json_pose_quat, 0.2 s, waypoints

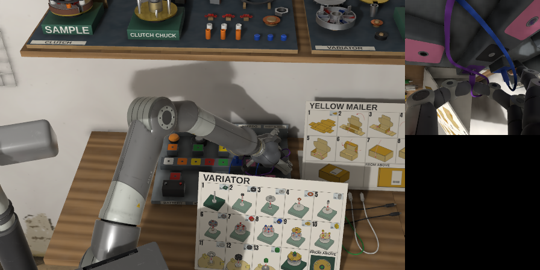R 420 -708 926, 16 -72 -67, 98 2 22, 4, tips 0 -15 159, 30 93 176, 0 12 160, -30 107 171. Base. Camera -694 62 2160, 71 -29 -64, -40 -92 -2
{"arm": {"position": [0.420, -0.708, 0.926], "rotation": [0.349, 0.672, 0.621, -0.202], "gripper": 0.004, "thumb": [0.000, -0.015, 0.159], "index": [0.030, 0.093, 0.176], "middle": [0.000, 0.012, 0.160], "ring": [-0.030, 0.107, 0.171]}, "base": [0.000, 0.000, 0.000]}

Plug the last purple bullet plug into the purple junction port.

{"arm": {"position": [0.420, -0.708, 0.925], "gripper": 0.000, "thumb": [0.000, -0.008, 0.154], "middle": [0.000, 0.001, 0.154]}}
